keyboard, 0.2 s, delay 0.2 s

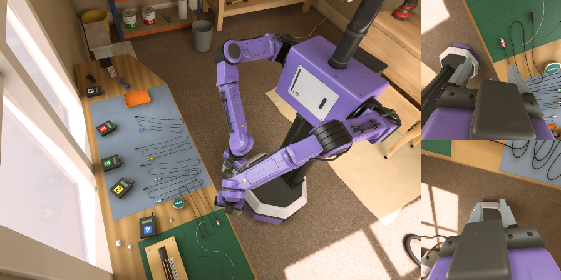R 130 1004 517, -12 98 -12, -73 0 69, 39. L 114 991 340, 0 100 0, -98 0 18, 81. Base. Camera 1860, 4 82 56, 100 -5 0

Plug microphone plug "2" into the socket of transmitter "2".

B 57 -2 -4.1
